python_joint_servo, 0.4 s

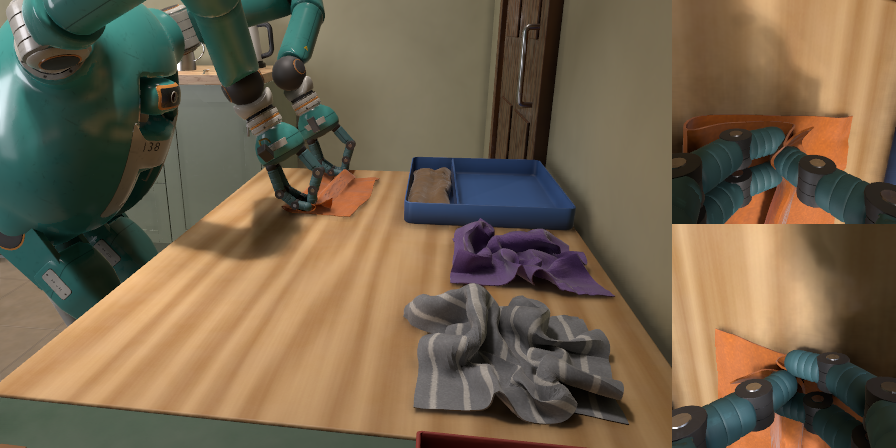R joints 136 57 -125 131 50 -57 -62, 488 -133 26, 49 0 -87, -87 0 -49, 0, tips 0 -1 141, 12 9 146, -12 -1 142. L joints 131 54 -117 125 54 -61 -68, 510 109 27, 50 1 -87, 87 0 50, 0, tips 0 3 141, 12 -8 145, -12 -7 145. Torso joints 371. Base. Camera 702 -1106 318, -16 93 -32, 99 17 -1
right.servo_j([2.372, 0.990, -2.174, 2.279, 0.871, -1.000, -1.087])
right.gripper.move(0.000)
right.move_thumb(0.000, -0.001, 0.141)
right.move_index(0.012, 0.009, 0.146)
right.move_middle(-0.012, -0.001, 0.142)
left.servo_j([2.289, 0.947, -2.034, 2.176, 0.951, -1.065, -1.179])
left.gripper.move(0.000)
left.move_thumb(0.000, 0.003, 0.141)
left.move_index(0.012, -0.008, 0.145)
left.move_middle(-0.012, -0.007, 0.145)
torso.move(0.371)
base.move(0.000, 0.000, 0.000)

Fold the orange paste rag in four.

right.servo_j([2.417, 0.988, -2.172, 2.097, 1.339, -0.854, -1.492])
right.move_thumb(0.000, 0.019, 0.127)
right.move_index(0.012, -0.015, 0.133)
right.move_middle(-0.012, -0.013, 0.135)
left.servo_j([2.312, 0.949, -2.016, 1.995, 1.370, -0.952, -1.543])
left.move_thumb(0.000, -0.018, 0.128)
left.move_index(0.012, 0.013, 0.134)
left.move_middle(-0.012, 0.013, 0.134)
